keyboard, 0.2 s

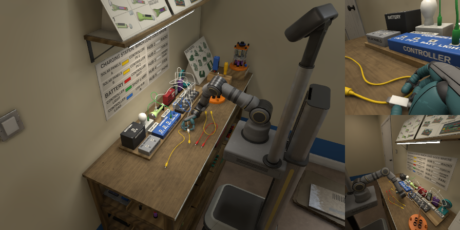R 98 996 1165, 1 60 -80, -100 0 -1, 12, tips 14 22 91, 15 57 92, 6 36 62. Base. Camera 1002, 0 60 80, 100 0 0

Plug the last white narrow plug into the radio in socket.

> d2 f4 x1
